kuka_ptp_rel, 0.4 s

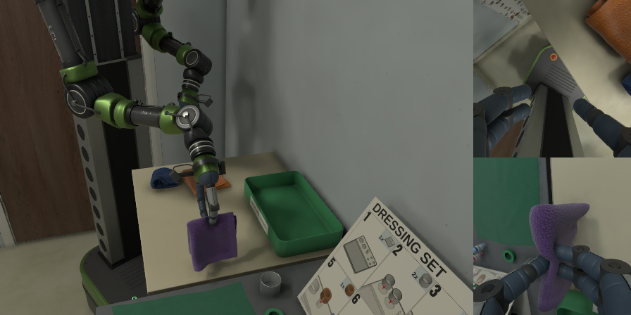R joints -21 10 86 -49 -55 -122, 638 -119 966, 34 -15 -93, -85 37 -37, 3, tips 0 -10 144, 12 10 145, -12 11 146. L joints 1 -52 133 39 -69 103, 173 158 936, -1 0 -100, 42 -91 0, 46, tips 0 32 146, 12 -31 146, -12 -31 147. Torso joints 767. Base. Camera 1216 -578 1564, -63 59 -50, 67 74 2

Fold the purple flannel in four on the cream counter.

R: PTP_REL {A1 -2.15, A2 -2.46, A3 -0.12, A4 -6.48, A5 1.56, A6 6.34}
R: GRIP(0.0)
L: PTP_REL {A1 0.02, A2 -0.05, A3 0.03, A4 0.01, A5 0.01, A6 -0.04}
L: GRIP(46.6)
